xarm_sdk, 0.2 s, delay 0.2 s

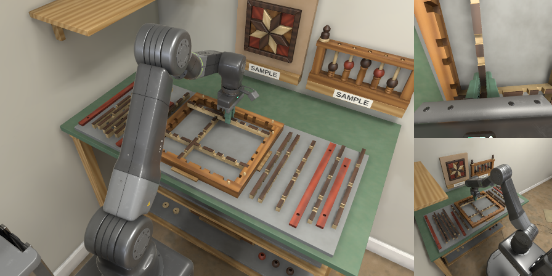R 654 35 878, 0 2 -100, -100 1 0, 11. Base. Camera -165 -384 1661, 61 39 -69, 53 -85 -1
arm.set_servo_cartesian([653.7, 35.2, 878.2, 180.0, 1.2, -90.4])
arm.set_gripper_position(85)
base.move(0.0, 0.0, 0.0)

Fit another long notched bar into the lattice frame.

arm.set_servo_cartesian([654.4, 36.4, 868.0, 180.0, 0.2, -90.4])
arm.set_gripper_position(0)
base.move(-0.2, 0.0, 0.0)
